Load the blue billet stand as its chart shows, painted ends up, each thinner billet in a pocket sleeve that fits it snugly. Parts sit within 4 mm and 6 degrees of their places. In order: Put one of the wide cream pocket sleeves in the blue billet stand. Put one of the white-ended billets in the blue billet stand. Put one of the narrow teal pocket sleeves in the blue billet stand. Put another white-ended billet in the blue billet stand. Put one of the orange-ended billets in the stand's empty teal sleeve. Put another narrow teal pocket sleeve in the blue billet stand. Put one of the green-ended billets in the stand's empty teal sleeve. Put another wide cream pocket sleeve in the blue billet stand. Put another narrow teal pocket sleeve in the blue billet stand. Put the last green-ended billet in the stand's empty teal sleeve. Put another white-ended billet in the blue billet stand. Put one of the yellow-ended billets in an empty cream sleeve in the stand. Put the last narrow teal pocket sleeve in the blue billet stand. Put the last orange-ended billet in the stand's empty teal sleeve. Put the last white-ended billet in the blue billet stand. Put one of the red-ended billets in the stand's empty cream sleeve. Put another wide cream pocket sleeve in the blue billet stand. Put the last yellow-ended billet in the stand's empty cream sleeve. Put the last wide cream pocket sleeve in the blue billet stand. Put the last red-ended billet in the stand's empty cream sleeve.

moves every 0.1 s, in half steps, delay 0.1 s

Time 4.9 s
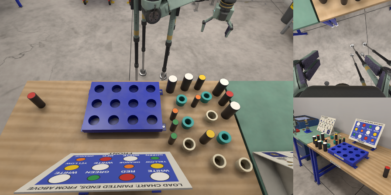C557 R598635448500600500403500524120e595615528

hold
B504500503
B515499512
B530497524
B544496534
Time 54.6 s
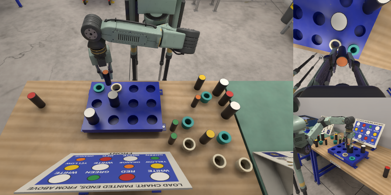C557 R450647377501600500404501471029e538604385

R431528503
R462532501
R484520501
hold
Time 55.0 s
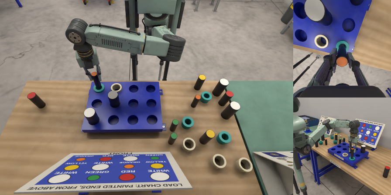C557 R440653377500600499404500471029e529609381

hold
hold
R501502499
R503508497
R501512499
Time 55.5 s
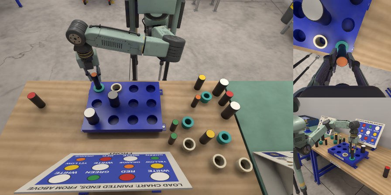C557 R440654377500600499404500471029e529609381

R501512501
R500512500
R501514499
R500522500
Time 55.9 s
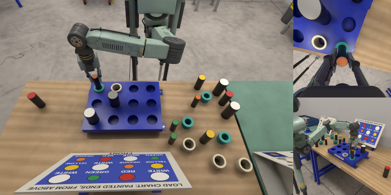C557 R440657377500600499404500471029e529611380

R501532501
R500536500
R500532500e504510496
R500524500e503506497
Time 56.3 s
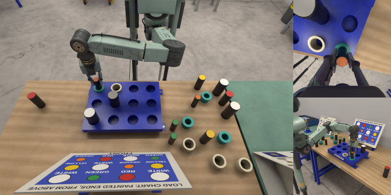C557 R440664377500600499404500471029e530614379

R501514501e501504499
Re500502500
hold
hold
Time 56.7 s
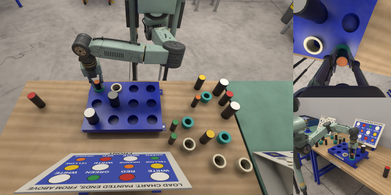C557 R440667377500600499404500472029e530615379

R500500500500500500540
R500500500500500500540
R500498500500500500540
R500492500500500500540
R500472500500500500534
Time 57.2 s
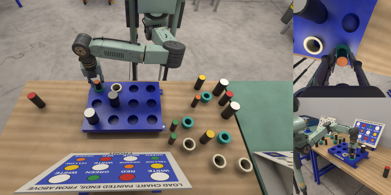C557 R440666377500600499404500472045e530615379

R503452500
R513444499
R528450498500502500500
R560464492500504500500e551486518
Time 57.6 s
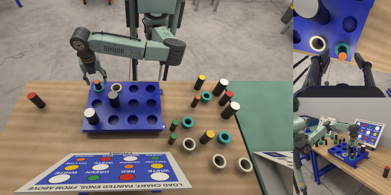C557 R442657377500600499404500472075e532611380

R586478489501508499500e577496522
R608490485501510499500
R612498483500512500500
R613504479500512500500
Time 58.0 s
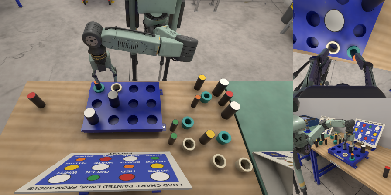C557 R460653374500600499403500477075e551613386

R608506476501514499500e588522540
R611506473501516499500e588500557
R609506472501516499500e581502558
R611506468500516497500e577500562
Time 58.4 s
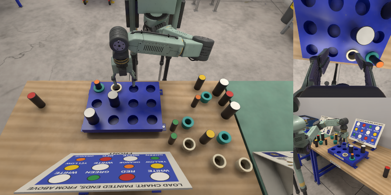C557 R483654369499600499401499488075e569616396

R605508465500516497500e566496562
R608508462500516497500e559504557
R608506459500516500500e551504556
R607506455500516500500e543498553
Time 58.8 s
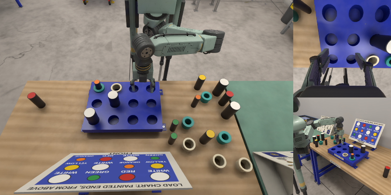C557 R505655362500600500400500499075e582617408

R605506454499516499500e535502544
R601506452499516499500e526514530
R601508449501514499500e521506527
R600508445501514499500e511490523
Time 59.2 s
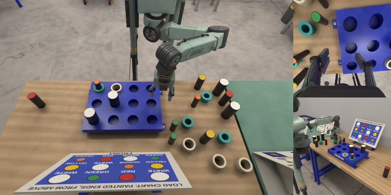C557 R527657352499600500401499511075e588618415

R597506442499514499500e507492516
R597506439499512499500e504506504
R591506439499510499500e500514492
R579506446499508499500e496510487
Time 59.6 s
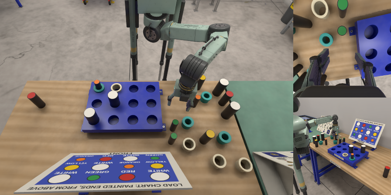C557 R547658340499600501402499519075e589619416

R563504456499506499500
R533502474
R511502489
hold
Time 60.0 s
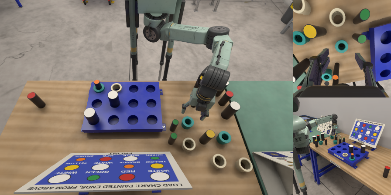C557 R558659332499600501403499523075e588620415

hold
hold
hold
R497500500
R496498499
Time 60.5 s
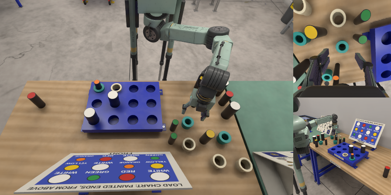C557 R558659332500600500403500523075e588620415

hold
hold
hold
R501530501
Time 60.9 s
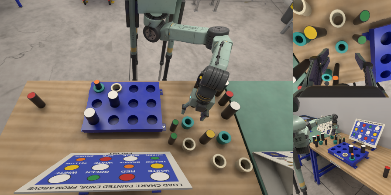C557 R557659332500600500403500523075e588620414

R504560501
R503586500e515540507
R501588499e513542504
R500576500e510534504
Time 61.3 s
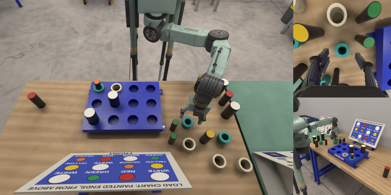C557 R558674332500600500403500523075e591627415

R500552500
R500526500
hold
hold
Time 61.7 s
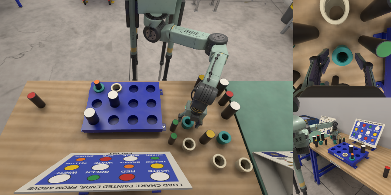C557 R558681332500600500403500523075e592631415

hold
hold
R500500500500500500473
hold
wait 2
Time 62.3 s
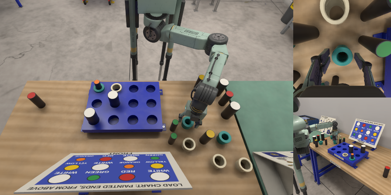C557 R558681332500600500403500523064e592631415

hold
hold
hold
hold
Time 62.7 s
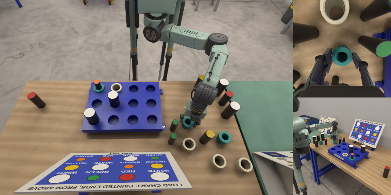C557 R558681332500600500403500523057e592631415

R500496500
R500474500
R500446500
R499420501
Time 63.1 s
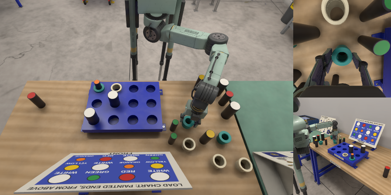C557 R558676332500600500403500523057e591628415

R494404500e485448496
R479404498e478442491
R462414498
R438434499500502500500
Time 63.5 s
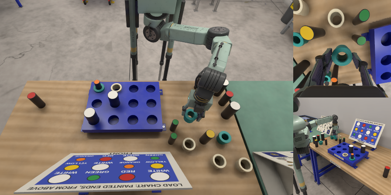C557 R553657332500600500403500523057e587618413

R419452497
R404470499500502500500e464478465
R397486497500502500500e461480463
R395498498500504500500e460488461
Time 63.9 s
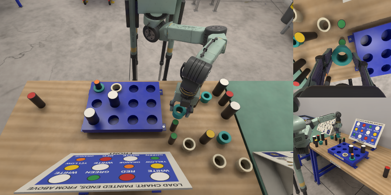C557 R535650332500600500403500524057e580613407

R394506497500504500500e460494461
R393510498500504500500e457500458
R395510498500504500500e454500458
R395512498e448500458
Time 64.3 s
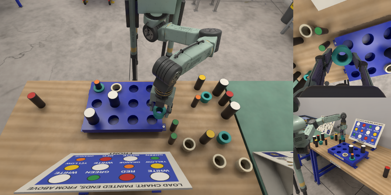C557 R513651332501600500404501527057e570613398

R395512498500504503500e445500458
R394512497e441500459
R395512498499504501500e436498459
R395514498e434504461
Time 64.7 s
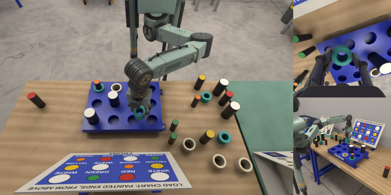C557 R491654331500600500404500529057e558612390

R395518498500504500500e430504462
R402524497e431508466
R410528499e435510471
R432532499
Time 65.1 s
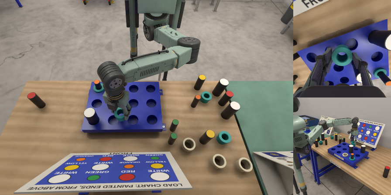C557 R471659331501600501405500531057e543614382

R459530498
R483518500
R494506500499502501500
hold
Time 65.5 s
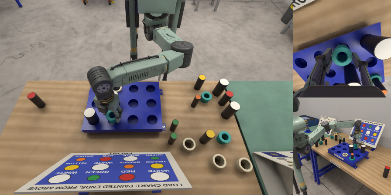C557 R465663331500600500405500531057e540616380

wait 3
R501498501
R503500500
R503500500
hold
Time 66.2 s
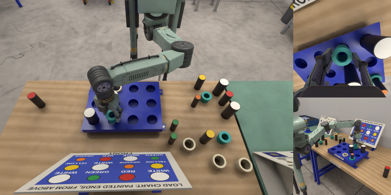C557 R466663331500600500405500532057e540616381

hold
R497506500
R494512497
R496516499
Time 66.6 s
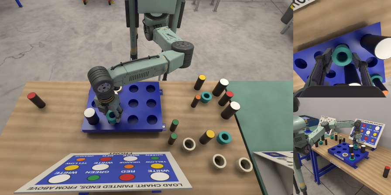C557 R465664331500600500405500532057e540617380

R497516500
R499516501
R500520500
R500530500e506508500
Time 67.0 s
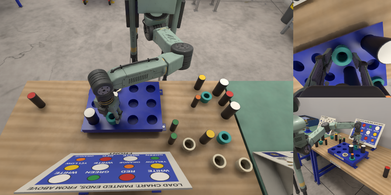C557 R465668331500600500405500532057e540619380

R500536500
R500530500
R500516500
R500506500
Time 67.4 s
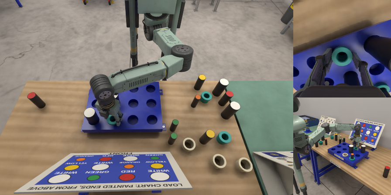C557 R465673331500600500405500532057e541621379

hold
hold
R500502500500500500514
R500500500
hold
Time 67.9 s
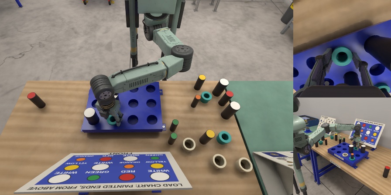C557 R465674331500600500405500532062e541621379

R503494500
R504478499
R511462497
R534458489500498500500
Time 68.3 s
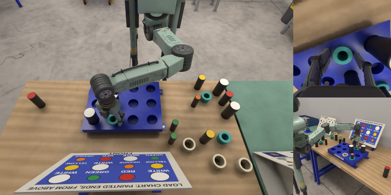C557 R466669331500600500405500532071e541619380

R563464481e532482516
R588474473500496500500e545484521
R599482470e553494523
R605488471500496500500e553500523
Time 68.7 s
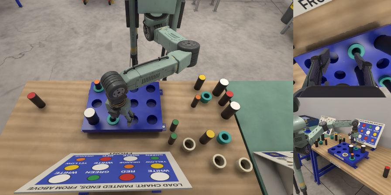C557 R482664326500600500405500530071e550617384

R608492468501496499500e549500525
R608494468501494499500e545502523
R605496468e538506519
R607496469500496500500e536504520
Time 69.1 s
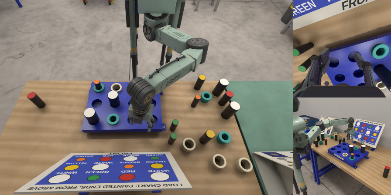C557 R504662319500600500404500527071e559617388

R609496469500494500500e534502520
R607494469499494499500e527502516
R604496469499496499500e520504512
R588498473e511502506
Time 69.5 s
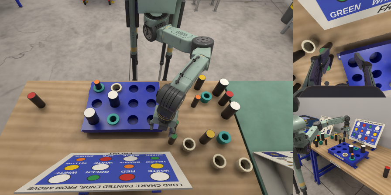C557 R526661312499600500403499523071e565618392

R571498478
R538496488499498499500
hold
R501500499
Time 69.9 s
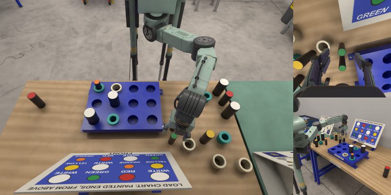C557 R536661309500600500403500522071e566619392

hold
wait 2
R499516501500500500475
R499534501
R500552500
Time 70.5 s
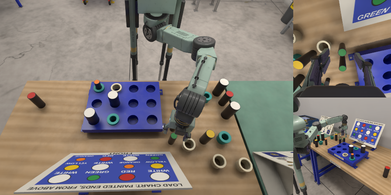C557 R535663310500600500403500522069e567620393

R500556500
R500546500e508518500
R500532500e504510499
R500516500e503506500
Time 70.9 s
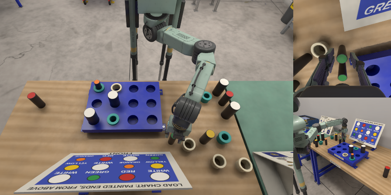C557 R535673309500600500403500522046e569625393

Re501504499
hold
hold
R500500500500500500473
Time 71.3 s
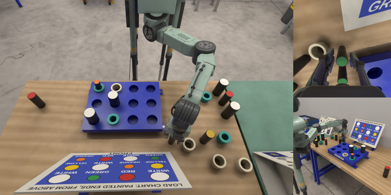C557 R535674309500600500403500522046e569625393

hold
hold
hold
hold
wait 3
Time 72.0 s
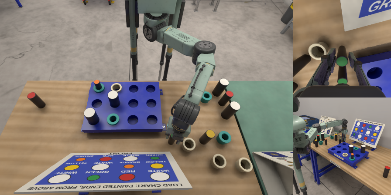C557 R535674309500600500403500522030e569625393

hold
hold
hold
hold
